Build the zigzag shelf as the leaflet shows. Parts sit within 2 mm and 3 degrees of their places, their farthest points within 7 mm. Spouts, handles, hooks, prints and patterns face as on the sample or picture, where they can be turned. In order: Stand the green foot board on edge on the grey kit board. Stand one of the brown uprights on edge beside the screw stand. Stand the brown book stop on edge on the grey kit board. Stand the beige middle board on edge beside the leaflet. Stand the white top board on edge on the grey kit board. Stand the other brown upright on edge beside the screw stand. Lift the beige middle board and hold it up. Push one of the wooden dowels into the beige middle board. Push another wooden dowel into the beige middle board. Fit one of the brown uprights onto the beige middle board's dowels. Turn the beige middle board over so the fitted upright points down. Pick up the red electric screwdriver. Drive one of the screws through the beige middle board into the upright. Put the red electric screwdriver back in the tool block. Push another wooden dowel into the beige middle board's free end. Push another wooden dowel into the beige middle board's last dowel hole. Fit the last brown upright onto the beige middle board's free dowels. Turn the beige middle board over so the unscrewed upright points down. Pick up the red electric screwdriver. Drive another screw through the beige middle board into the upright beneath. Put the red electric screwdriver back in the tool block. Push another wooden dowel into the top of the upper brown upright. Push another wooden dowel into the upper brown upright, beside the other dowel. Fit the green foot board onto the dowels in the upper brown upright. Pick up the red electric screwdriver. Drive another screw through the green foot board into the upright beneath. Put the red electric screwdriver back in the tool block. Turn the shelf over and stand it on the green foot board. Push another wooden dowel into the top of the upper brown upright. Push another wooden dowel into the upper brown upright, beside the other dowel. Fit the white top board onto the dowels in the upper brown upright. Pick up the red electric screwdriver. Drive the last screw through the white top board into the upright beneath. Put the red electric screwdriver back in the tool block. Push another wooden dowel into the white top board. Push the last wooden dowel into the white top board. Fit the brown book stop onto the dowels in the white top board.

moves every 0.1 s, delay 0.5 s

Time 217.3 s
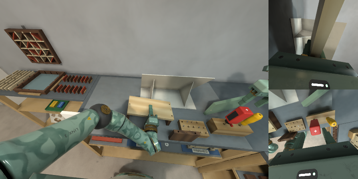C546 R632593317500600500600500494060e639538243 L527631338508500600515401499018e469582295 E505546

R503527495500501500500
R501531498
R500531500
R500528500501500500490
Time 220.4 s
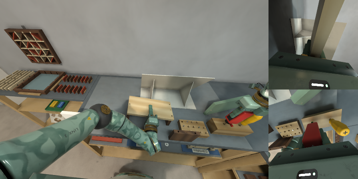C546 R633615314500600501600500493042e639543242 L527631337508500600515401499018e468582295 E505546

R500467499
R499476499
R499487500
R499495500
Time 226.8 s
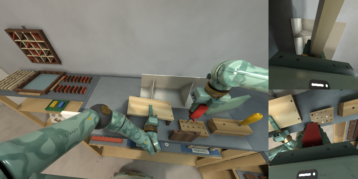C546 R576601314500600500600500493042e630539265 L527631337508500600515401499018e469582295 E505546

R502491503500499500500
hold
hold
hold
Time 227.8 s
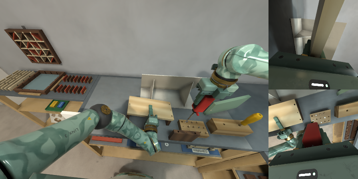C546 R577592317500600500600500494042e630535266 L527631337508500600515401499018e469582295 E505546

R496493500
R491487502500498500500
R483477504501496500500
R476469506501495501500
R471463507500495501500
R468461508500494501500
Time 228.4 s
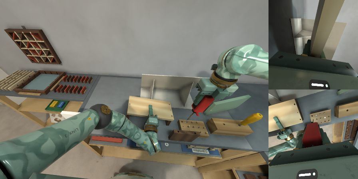C546 R577592317500600500600500494042e629535266 L527631337508500600515401499018e469582295 E505546

R464465509501492502500
R461471510501490502500
R457481512501488502500
R453489513501486503500
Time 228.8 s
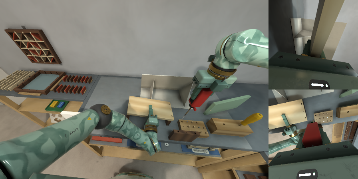C546 R566578320499600500600501501042e624528272 L527631338508500600515401499018e469582295 E505546

R449495514502485504500
R448498514502485504500
R448500514502485503500
R448501514502485503500
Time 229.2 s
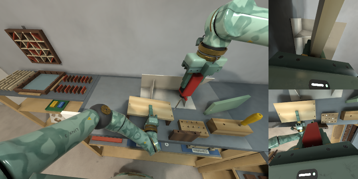C546 R551568324497600501599503515042e613521282 L527631338508500600515401499018e469582295 E505546

R449503515503486503500
R450506514503487503500
R453507513502489503500
R459508512502491502500
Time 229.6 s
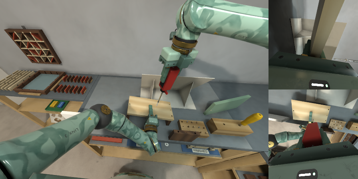C546 R529567330492600501593507536042e597521293 L527631337508500600515401499018e469582295 E505546

R471507509502494502500
R481504505501496501500
R492501502501498501500
hold
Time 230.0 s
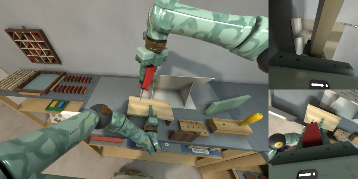C546 R508570335487599501584510553042e580524301 L527631337508500600515401499018e469582295 E505546

R501499500
hold
hold
hold
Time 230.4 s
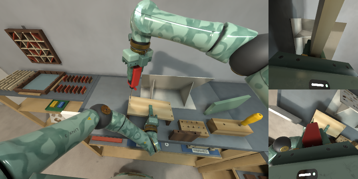C546 R499572338486599502580510559042e571527303 L527631337508500600515401499018e469582295 E505546

hold
hold
R502501498
R504504497500501501500
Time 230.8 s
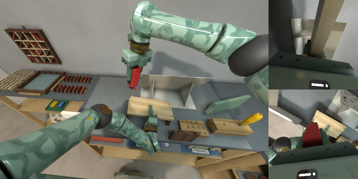C546 R499572338485599502580511559042e571527303 L527631337508500600515401499018e469582295 E505546

R504506498
R502506499
R500506499
R500504499
R500503499
R499503499
R499504499
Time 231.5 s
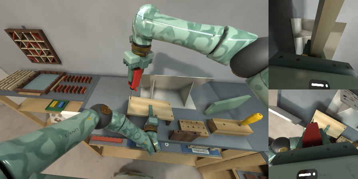C546 R500574337484599502580511558042e573529303 L527631337508500600515401499018e469582295 E505546

R499504499
hold
hold
hold
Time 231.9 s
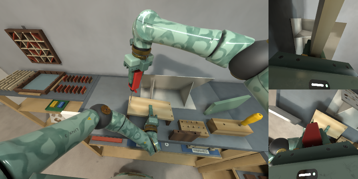C546 R500577337485599502580511558042e573530303 L527631337508500600515401499018e469582295 E505546

R499502500
R499505500
R499507499
R499506499
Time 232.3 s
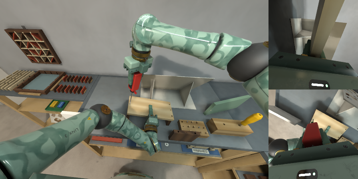C546 R500579337485599502580511558042e573531303 L527631337508500600515401499018e469582295 E505546

R499503499
R499500500501500500500
hold
hold
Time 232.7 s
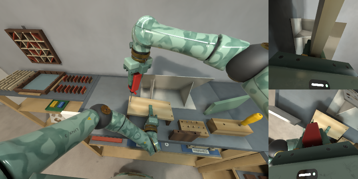C546 R500581337485599502580511558042e573533303 L527631337508500600515401499018e469582295 E505546

hold
R500502499
R499504500
R499507500
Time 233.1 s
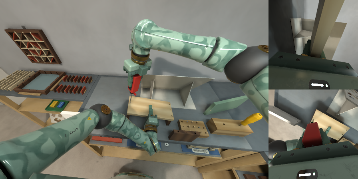C546 R499582337485599502580511558042e573533303 L527631338508500600515401499018e469582295 E505546

R498508500
R499510500
hold
R499510500
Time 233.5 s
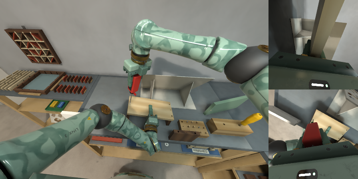C546 R499582337484599503580511559042e573534304 L527631338508500600515401499018e469582295 E505546

hold
hold
R498510500
hold
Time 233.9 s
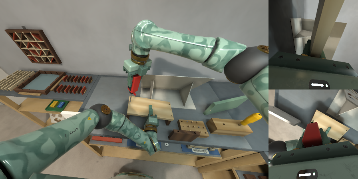C546 R499582338484599503580511559042e573534304 L526631338508500600515401499018e469582295 E505546

hold
hold
R498510501
hold
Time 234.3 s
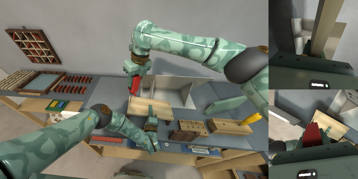C546 R499582338484599503580511559042e573534304 L526631338508500600515401499018e468582295 E505546

hold
hold
R499510501
hold
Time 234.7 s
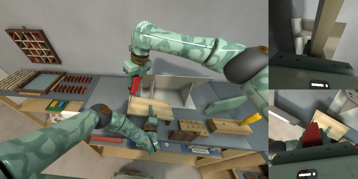C546 R499583338485599503580511559042e573534304 L526631338508500600515401499018e468582295 E505546

hold
R498510501
hold
hold
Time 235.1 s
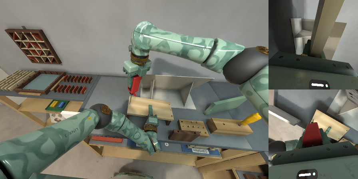C546 R499583338485599502580511559042e573534304 L526631338508500600515401499018e468582295 E505546

hold
R499510500
hold
hold
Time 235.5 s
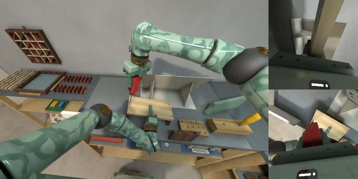C546 R499583338485599502580511559042e572535304 L526631338508500600515401499018e468582295 E505546

R498510501
hold
hold
hold
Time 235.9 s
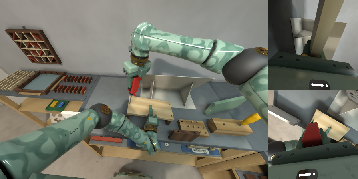C546 R499584338484599503580511559042e573535304 L526631338508500600515401499018e468582295 E505546

R499510501
hold
hold
R498510501
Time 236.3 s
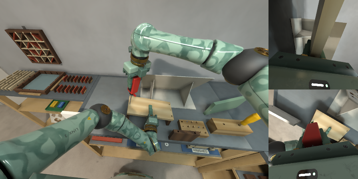C546 R499584338485599503580511559042e573535304 L526631338508500600515401499018e468582295 E505546

hold
hold
R499510501
R499510501
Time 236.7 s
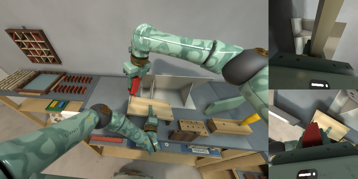C546 R499584338484599502580511559042e573535304 L526631338508500600515401499018e468582295 E505546

hold
R499510501
hold
R499510501
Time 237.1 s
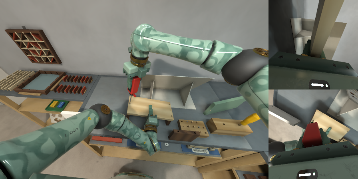C546 R499584338485599502580511559042e572535304 L526631338508500600515401499018e468582295 E505546

hold
R498510501
hold
hold
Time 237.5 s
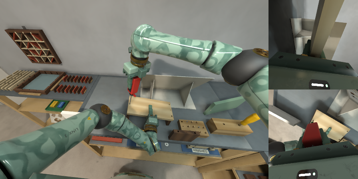C546 R499585338484599502580511560042e572535304 L526631338508500600515401499018e468582295 E505546

R499511501
hold
R499510501
hold
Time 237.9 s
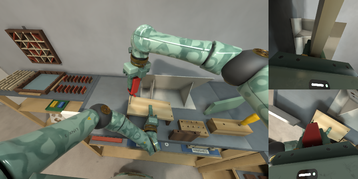C546 R499585338485599502580511560042e572535304 L526631338508500600515401499018e468582295 E505546

hold
R499510500
hold
hold
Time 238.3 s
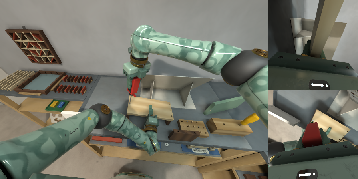C546 R499585338485599503580511560042e572536304 L526631338508500600515401499018e468582296 E505546

hold
hold
R499510501
hold
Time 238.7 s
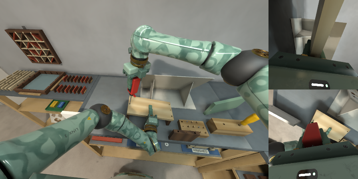C546 R499585338485599503580511560042e573536304 L526631338508500600515401499018e468582295 E505546

hold
R499510501
R499511501
hold
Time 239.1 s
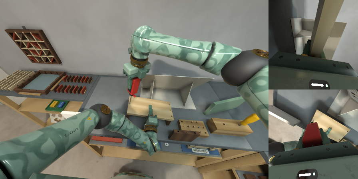C546 R499585338484599503579511560042e573536304 L527631338508500600515401499018e468582295 E505546

hold
hold
hold
hold
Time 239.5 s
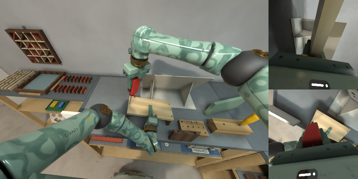C546 R499586338484599503580511560042e572536304 L526631338508500600515401499018e468582295 E505546

hold
hold
hold
R499511501
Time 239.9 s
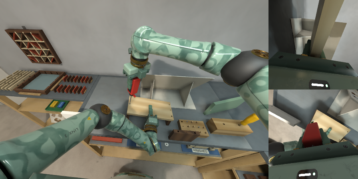C546 R499586338484599503579511560042e572536304 L526631338508500600515401499018e468582296 E505546

hold
hold
hold
hold
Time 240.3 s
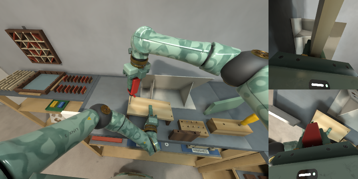C546 R499586338484599503579511560042e572536304 L526631338508500600515401499018e468582295 E505546

hold
hold
hold
R499511500
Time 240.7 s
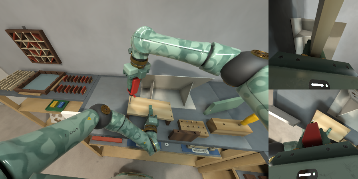C546 R499586338484599502579511560042e572536304 L526631338508500600515401499018e468582296 E505546

hold
hold
R499510501
hold
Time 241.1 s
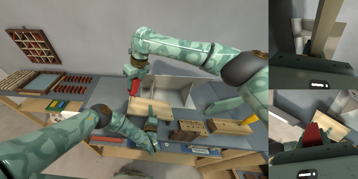C546 R499586338484599503579511560042e572536304 L526631338508500600515401499018e468582295 E505546

R499510501
hold
hold
hold
